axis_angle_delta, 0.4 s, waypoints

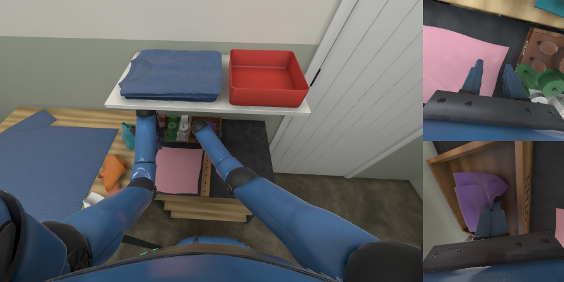R 698 77 35, 54 0 -84, -84 0 -54, 4. L 589 296 72, 0 0 -100, 100 0 0, 38. Head 3 54. Camera 103 4 794, 58 3 -81, 5 -100 0

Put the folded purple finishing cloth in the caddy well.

right position: -0.4 0.0 -0.1; rotation: -0.06 1.00 -0.01 2.8; gripper: 0.0
left position: 0.0 0.0 0.0; gripper: 3.9
head: 0.1 0.0
